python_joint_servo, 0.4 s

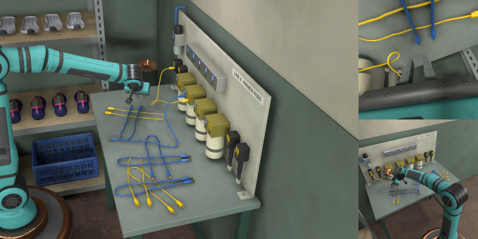R joints -5 0 111 41 53 -76, 703 176 84, 30 55 -77, -87 49 1, 22. Camera 278 -1407 983, 31 79 -53, 93 -35 2
arm.servo_j([-0.090, 0.002, 1.936, 0.724, 0.917, -1.330])
arm.gripper.move(0.022)

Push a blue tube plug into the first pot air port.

arm.servo_j([-0.098, 0.012, 1.965, 0.752, 0.893, -1.399])
